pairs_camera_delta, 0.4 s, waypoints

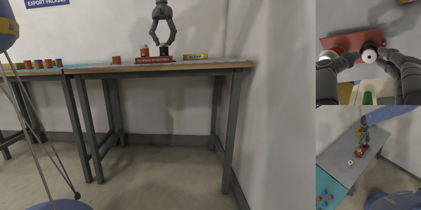R 29 -348 847, 5 95 32, 94 6 -35, 41, tips 0 -32 176, 15 31 178, -15 31 178. Base. Camera 845, -5 -95 -31

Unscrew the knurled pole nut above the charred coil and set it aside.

position x=+2 y=+0 z=+2 rotation rx=+2.6 ry=+45.7 rz=+15.2 grip=+1 thumb thumb_x=+0 thumb_y=+1 thumb_z=+0 index index_x=+0 index_y=+0 index_z=+0 middle middle_x=+0 middle_y=+0 middle_z=+0 | base forward=+0 left=+0 turn_left=+0.0
